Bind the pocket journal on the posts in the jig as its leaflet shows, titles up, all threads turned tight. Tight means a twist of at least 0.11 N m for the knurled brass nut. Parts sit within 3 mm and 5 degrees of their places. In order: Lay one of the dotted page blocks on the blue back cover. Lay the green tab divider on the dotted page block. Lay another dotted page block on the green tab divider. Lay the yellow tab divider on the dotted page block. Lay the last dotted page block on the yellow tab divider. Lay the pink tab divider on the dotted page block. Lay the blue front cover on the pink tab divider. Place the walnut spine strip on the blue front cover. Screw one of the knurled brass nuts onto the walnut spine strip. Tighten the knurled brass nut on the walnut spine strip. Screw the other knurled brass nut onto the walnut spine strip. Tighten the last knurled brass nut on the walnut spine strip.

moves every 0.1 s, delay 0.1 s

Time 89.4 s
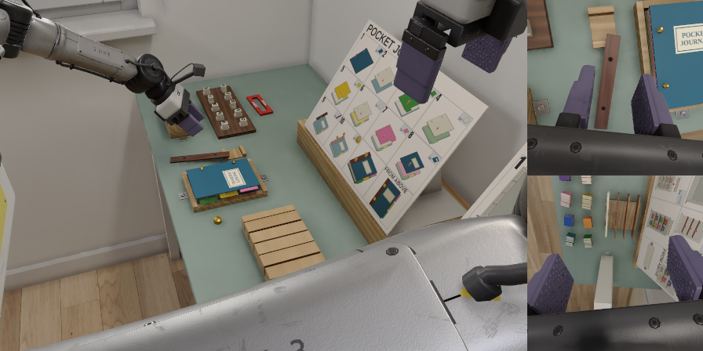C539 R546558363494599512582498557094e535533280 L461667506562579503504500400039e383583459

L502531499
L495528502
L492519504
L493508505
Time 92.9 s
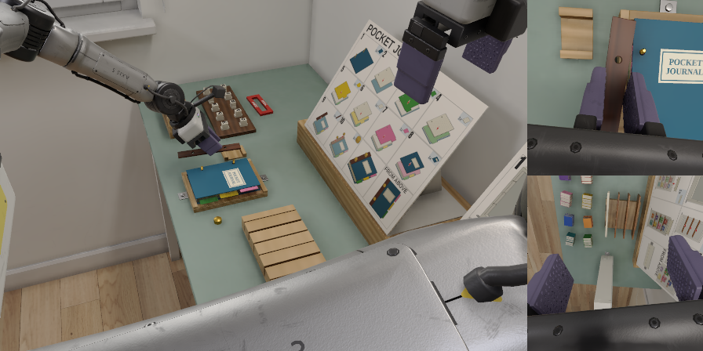C539 R546558363494599512582498557094e535533280 L471674496556582512522500402021e391582462

L511504485499493502500
L508508489500494502500
L504506495
hold
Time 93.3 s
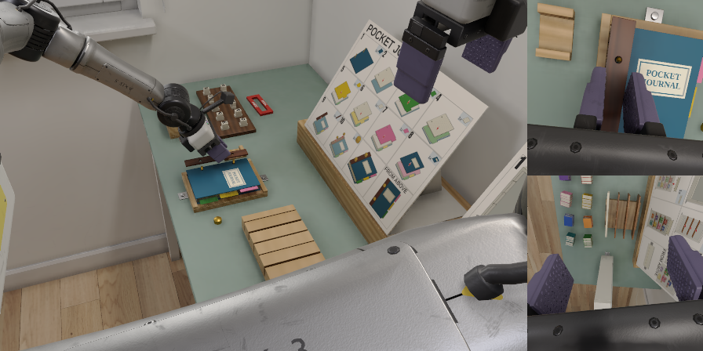C539 R546558363494599512582498557094e535533280 L475676490552584517532500405021e393584461

hold
hold
hold
hold
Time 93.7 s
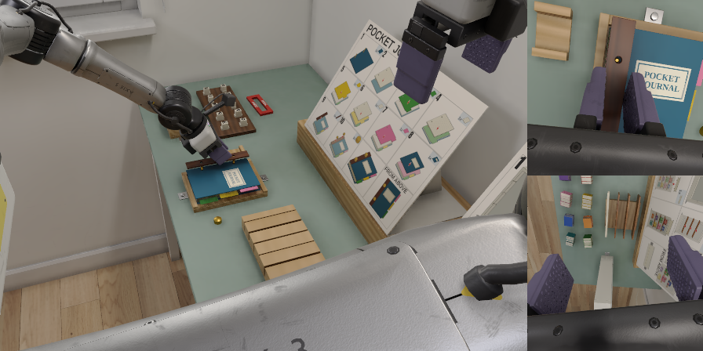C539 R546558363494599512582498557094e535533280 L475676490552584518532500405021e393584461

hold
L500501500
L500504500
L500506500
L500506500
L500505500
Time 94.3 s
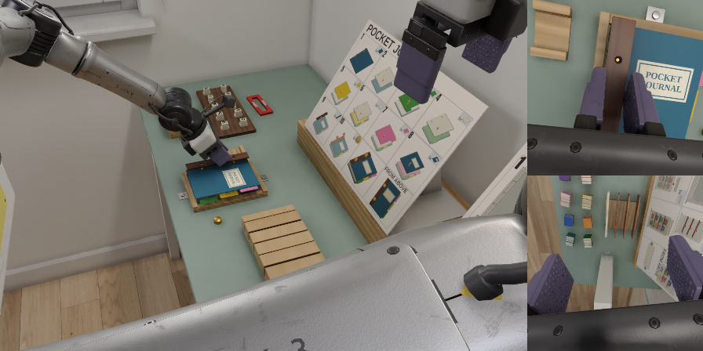C539 R546558363494599512582498557094e535533280 L475678490552584517532500405021e394586461

L500505500
L500505500
hold
hold
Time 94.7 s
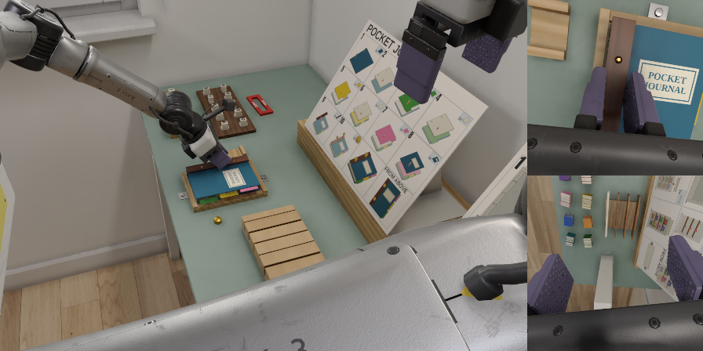C539 R546558363494599512582498557094e535533280 L475680490552584518532500405021e394587460

hold
L500500500499500500511
hold
hold
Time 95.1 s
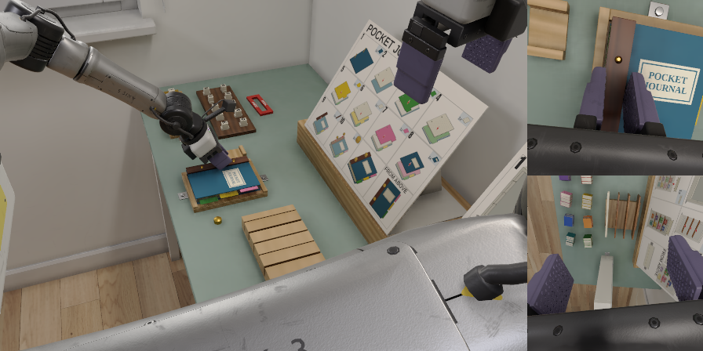C539 R546558363494599512582498557094e535533280 L475680490552584517532499405022e394587460

hold
L501495500
L501486500
L500476500500497501500
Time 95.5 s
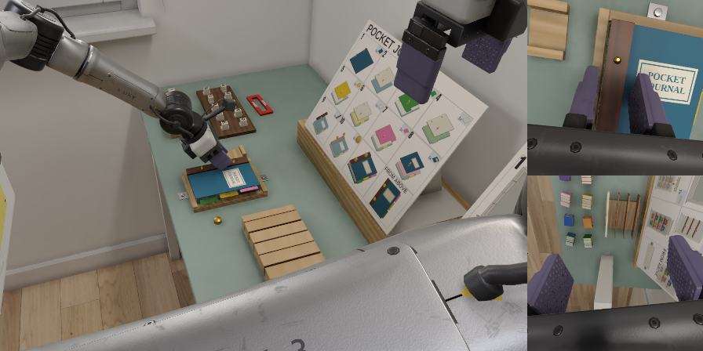C539 R546558363494599512582498557094e535533280 L475679490552584517532499405032e394587460

L498466500499491503500
L498469492496483505500
L499484481491473506500
L499500470487466507500
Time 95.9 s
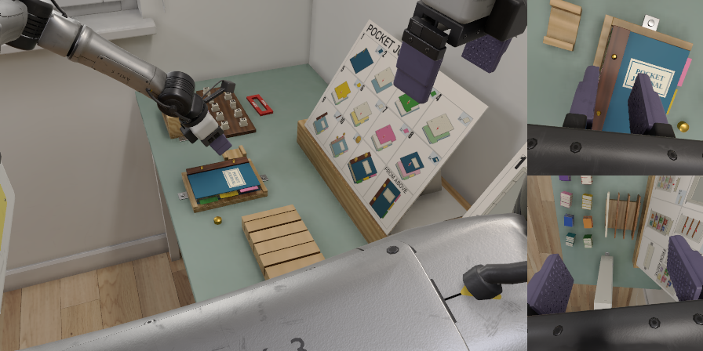C539 R546558363494599512582498557094e535533280 L475666487542588523552497415032e391578463

L498507465486463507500
L499507464486463507500
L499508464486463507500
L499508463486464508500e510524493
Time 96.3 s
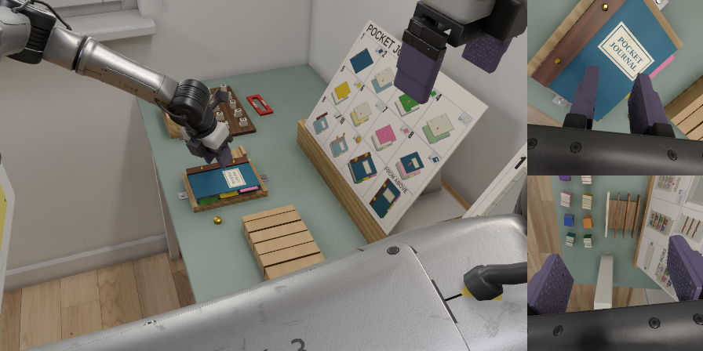C539 R546558363494599512582498557094e535533280 L474669473521596521588491454032e392587460

L499508463486464508500e511523493
L499508464487464507500
L499510464487463506500
L499514468489463505500
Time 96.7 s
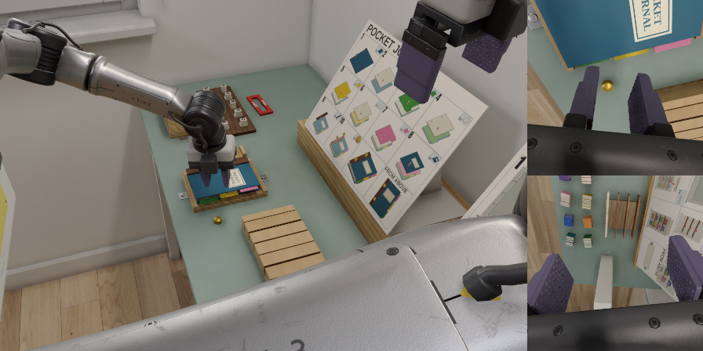C539 R546558363494599512582498557094e535533280 L474673458504600508600496505032e396596457

L500521474492464502500
L500523482495468500500
L500519488497476500500
L500512494499485500500
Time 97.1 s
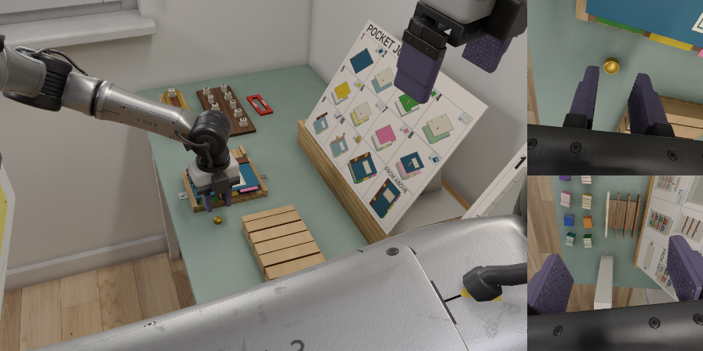C539 R546558363494599512582498557094e535533280 L474681449500600500588500548032e397606451

L501505498
hold
hold
L500509500
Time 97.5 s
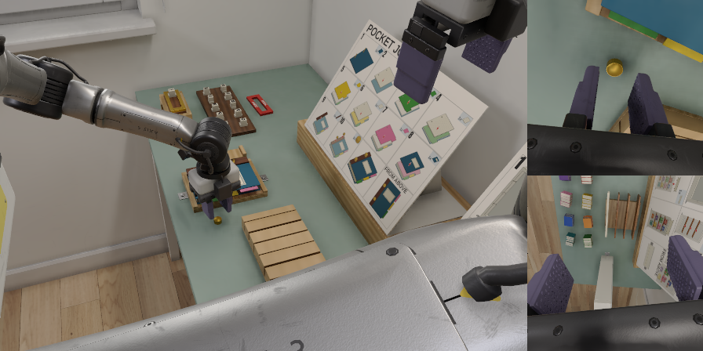C539 R546558363494599512582498557094e535533280 L474682449500600500585500553032e397607450

L499517500
L499521500
L500516500
L501509500
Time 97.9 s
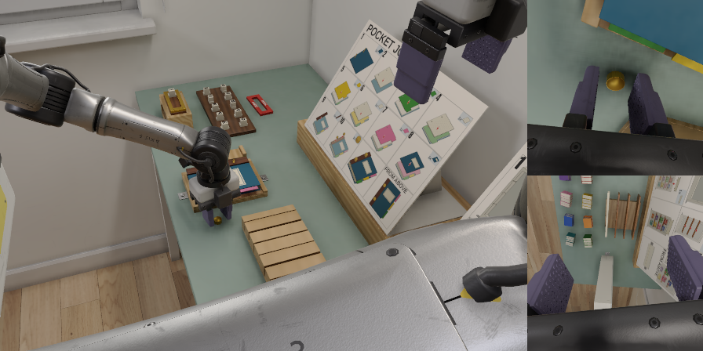C539 R546558363494599512582498557094e535533280 L474689449500600500585500552032e399611448

L500503500
hold
L500500500500500500468
L500500500
hold
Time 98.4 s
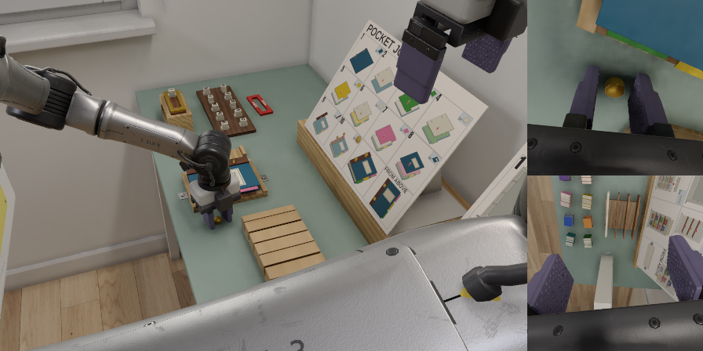C539 R546558363494599512582498557094e535533280 L474690449500600500585500552032e399611447

hold
hold
hold
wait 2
L500490500500498500500
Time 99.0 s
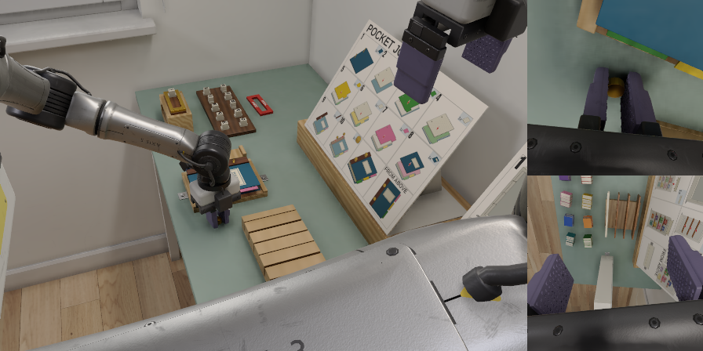C539 R546558363494599512582498557094e535533280 L474690449500600500585500552016e399611447

L500478501500496500500
L499464505500490500500
L497458511500485500500
L491468527500482500500
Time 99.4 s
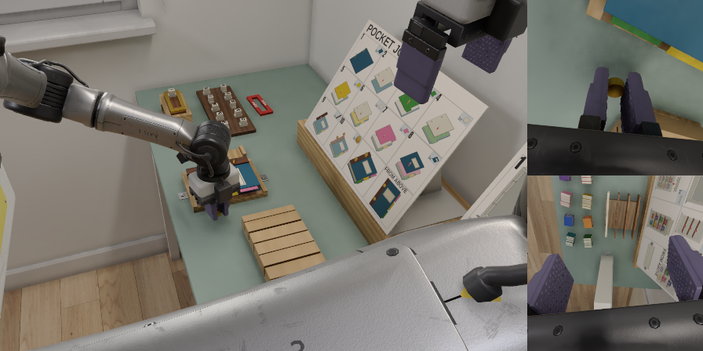C539 R546558363494599512582498557094e535533280 L473680450500600500580500560016e396605451

L486485544500482500500
L483496554499482500500
L483499555500482500500
L483500553500483500500
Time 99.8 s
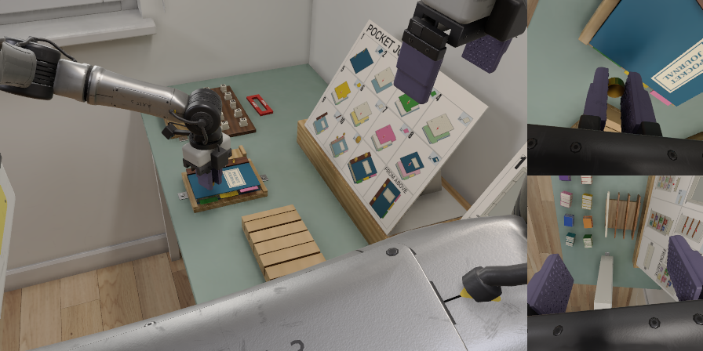C539 R546558363494599512582498557094e535533280 L469674464500600500564500577016e393599454

L484501548501485500500
L489505535501488500500
L494508521501491500500
L498508508500495500500
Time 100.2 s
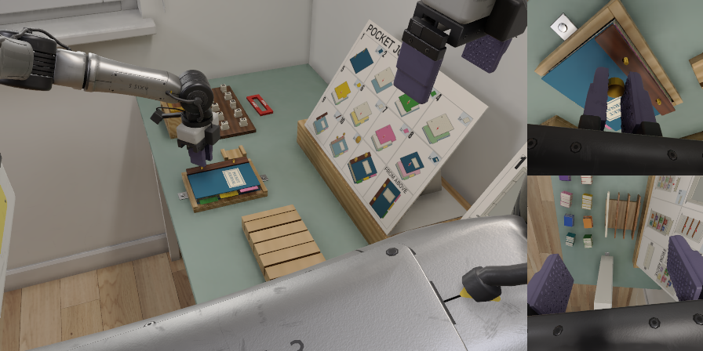C539 R546558363494599512582498557094e535533280 L462675485500600500545500589016e393598455

hold
hold
hold
hold
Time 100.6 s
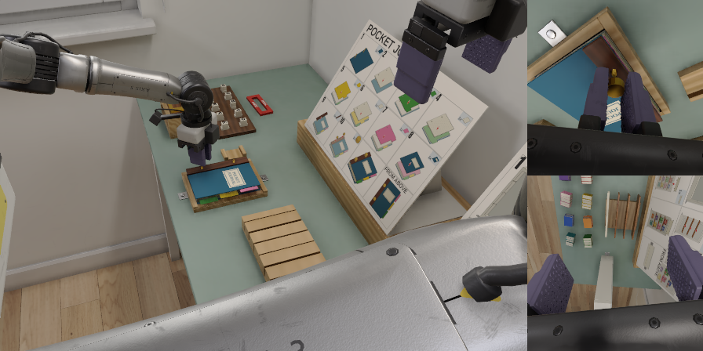C539 R546558363494599512582498557094e535533280 L462676486500600500542500591016e393598455

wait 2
L500505500
L500510499
L500511499
L500508500
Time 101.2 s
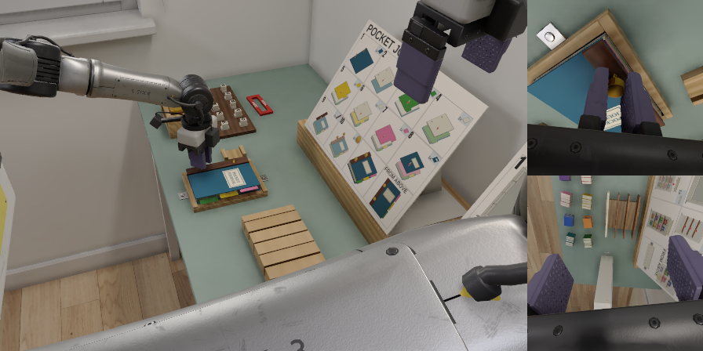C539 R546558363494599512582498557094e535533280 L462679486500600500542500591016e394600454

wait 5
L500501499
hold
hold
L500501499500523500500
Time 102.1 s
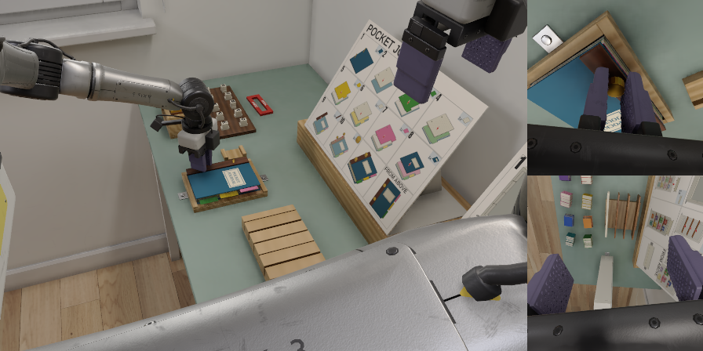C539 R546558363494599512582498557094e535533280 L462680486500600500542500591016e394601454

L500501499500546500500
L500501499500558500500
L500501499500558500500
L500501499500558500500
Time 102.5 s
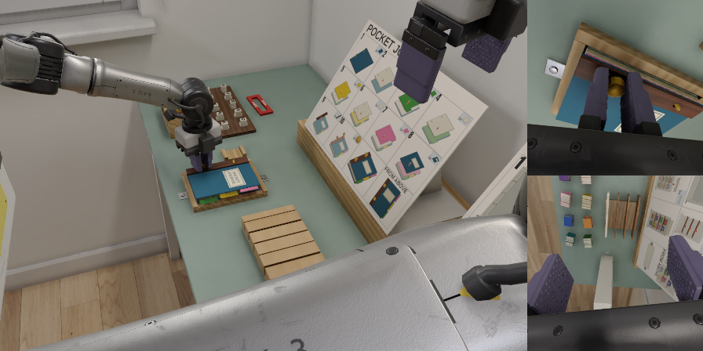C539 R546558363494599512582498557094e535533280 L462680486500600500591500541016e395598456

L500501499500558500500
L500501499500559500500
L500501499500559500500
L500501499500559500500
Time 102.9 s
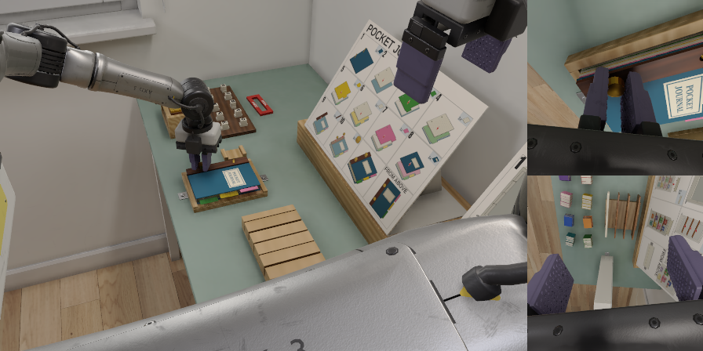C539 R546558363494599512582498557094e535533280 L462680486500600500592500460016e396595457

L500501499500558500500
L500501499500558500500
L500501499500559500500
L500501499500559500500
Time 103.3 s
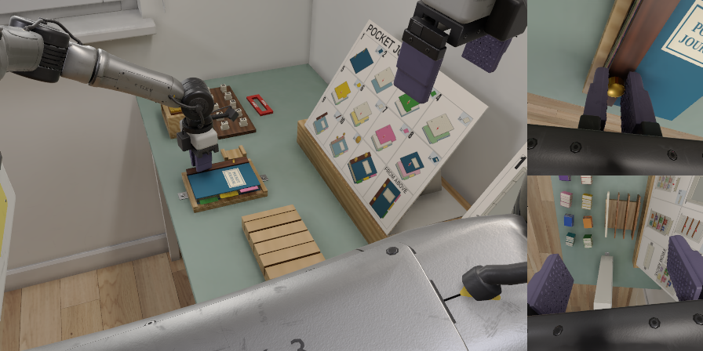C539 R546558363494599512582498557094e535533280 L462680486500600500533500406016e397592459

L500501499500558500500
L500501499500558500500
L500501499500559500500
L500501499500559500500
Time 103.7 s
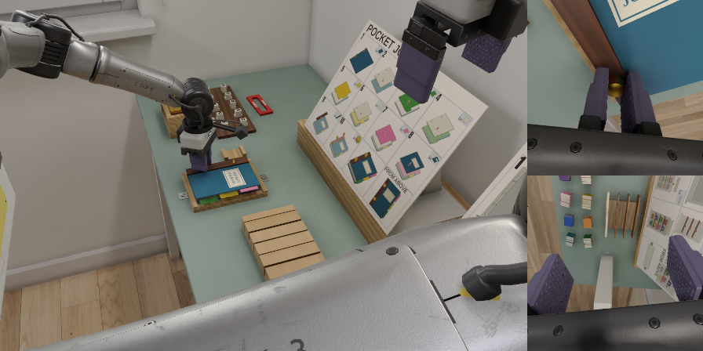C539 R546558363494599512582498557094e535533280 L462680486500600500453500412016e398591460

L500501499500559500500
L500501499500559500500
L500501499500558500500
L500501499500558500500
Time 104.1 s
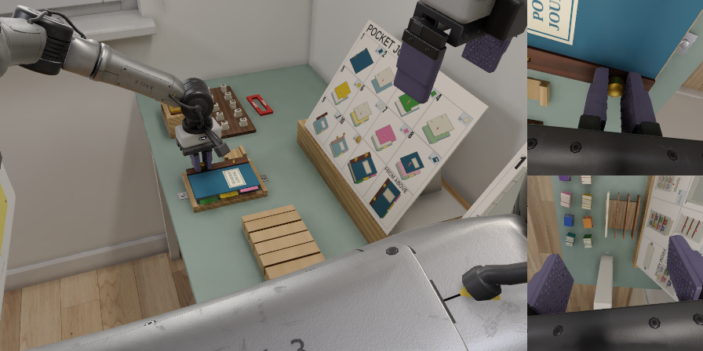C539 R546558363494599512582498557094e535533280 L462680486500600500403500474016e399589460

L500501499500558500500
L500501499499559500500
L500501499499559500500
L500501499500559500500
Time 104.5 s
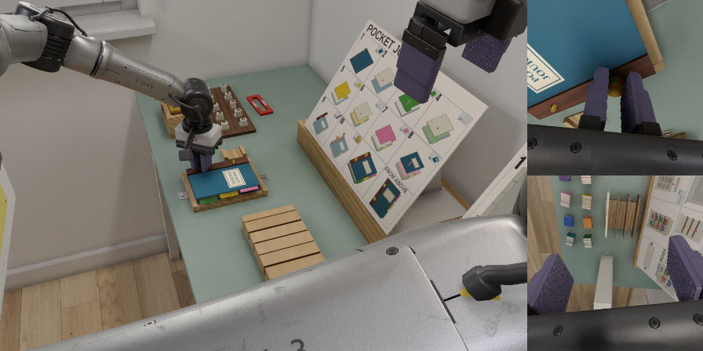C539 R546558363494599512582498557094e535533280 L462680486500600500416500554016e399588461

L500501499500555500510
L500501499500536500508
hold
hold
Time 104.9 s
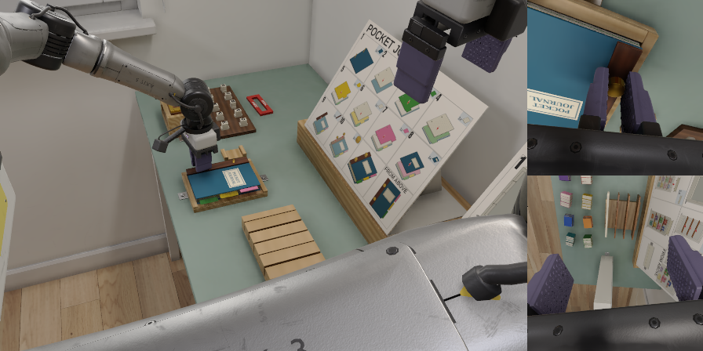C539 R546558363494599512582498557094e535533280 L462680485500600500454500589025e400587461

L500500501500496500500
L500500501500477500500
L500500500500456500500
L500500500500444500500e497505497
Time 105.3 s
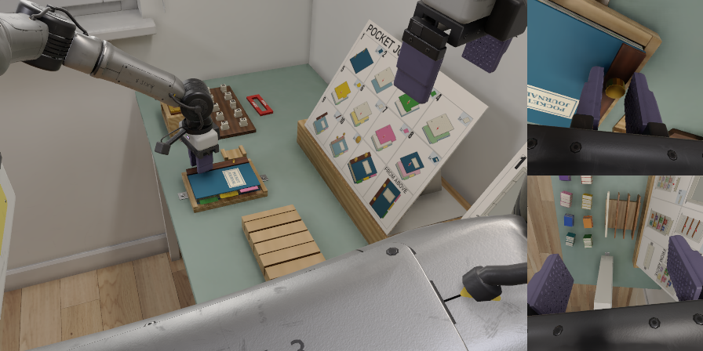C539 R546558363494599512582498557094e535533280 L462681485500600500429500571024e400588461

L500500500500441500500
L499501500500441500500
L500500500500441500500
L500499501500442500500
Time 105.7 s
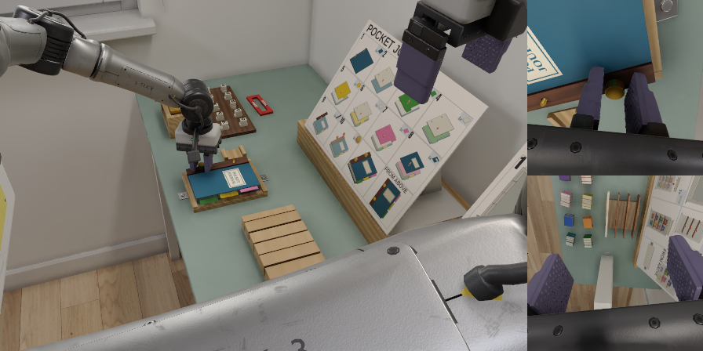C539 R546558363494599512582498557094e535533280 L462681485500600500400500496024e399590460

L500499500500442500500
L500500500500441500500
L500501500500441500500
L500500500500441500500
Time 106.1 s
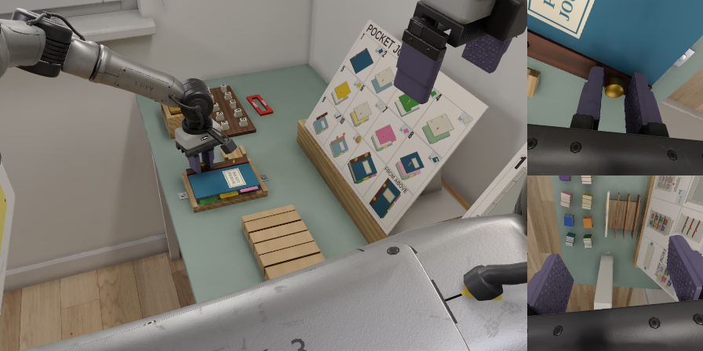C539 R546558363494599512582498557094e535533280 L462680486500600500435500424024e398591459

L500500500500442500500
L500500500500442500500
L500501500500441500500
L500500500500441500500
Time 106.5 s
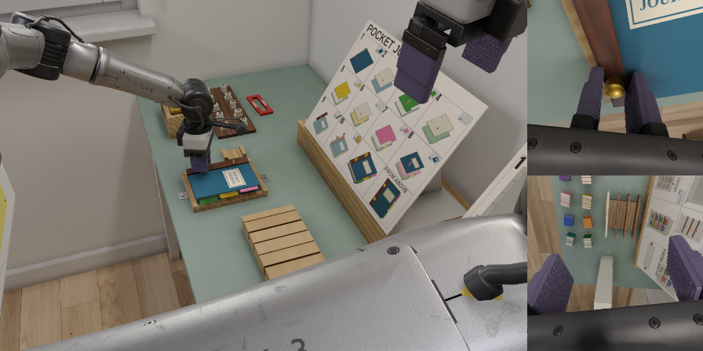C539 R546558363494599512582498557094e535533280 L462681486500600500512500401024e398592459

L500500500500442500500
L500500500500442500500
L500500500500441500500e497508496
L500500500500441500500
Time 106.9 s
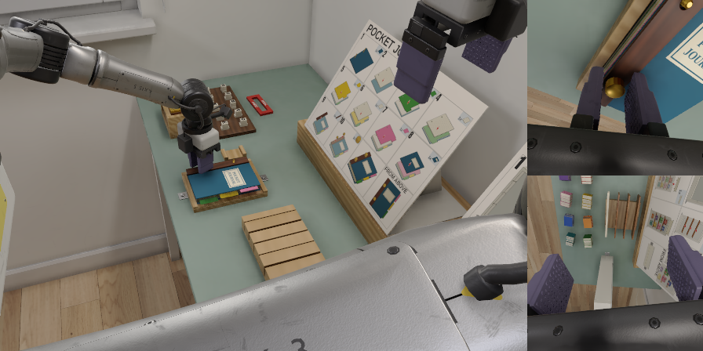C539 R546558363494599512582498557094e535533280 L462680486500600500581500441024e397594458

L500500499500441500500
L500500500500442500500
L500500500500442500500
L500500500500441500500
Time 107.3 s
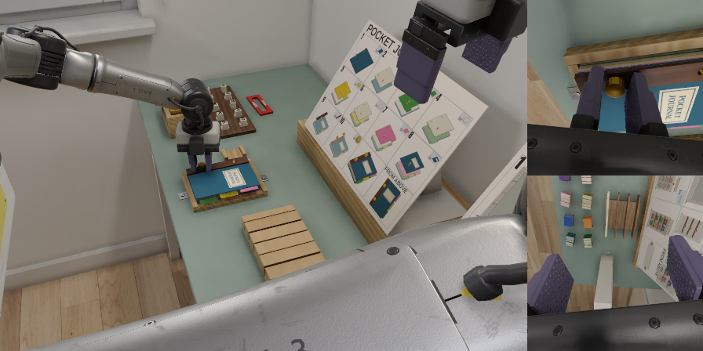C539 R546558363494599512582498557094e535533280 L462681486500600500598500520024e395597456

L500500500500441500500
L500500500500441500500
L500500500500441500500
L500500500500442500500
